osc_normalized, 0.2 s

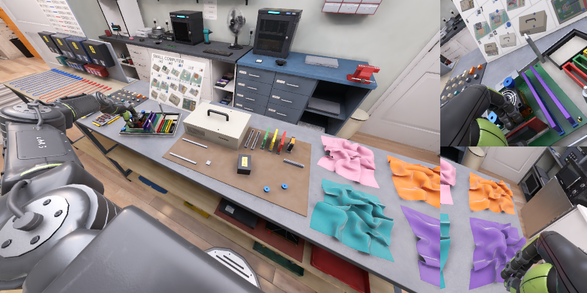R 347 -469 219, 0 0 -100, 82 -57 0, 0, tips 14 43 123, 24 50 125, 6 51 126, -10 41 60, -21 40 55. L 428 752 66, 3 2 -100, -90 -44 -3, 21, tips 15 -27 124, 24 -65 125, 6 -63 124, -10 -40 59, -22 -41 54. Base. Head 28 48. Camera 90 37 572, 59 31 -74, 47 -88 0

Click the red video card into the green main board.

[0.000, 0.000, 0.000, 0.000, 0.000, 0.000, 1.00, 0.000, 0.000, 0.000, 0.000, 0.000, 0.000, 0.000, 0.000, 0.000, 0.000, 0.000, 0.000, 0.000, 0.000, 0.000, -0.002, -0.001, 0.002, 0.000, 0.000, 0.000, 0.53, 0.000, 0.000, 0.000, 0.000, 0.000, 0.000, 0.000, -0.012, 0.000, 0.000, 0.000, 0.000, 0.005, 0.008, 0.022, 0.000, 0.000, 0.000, 0.000, 0.000]
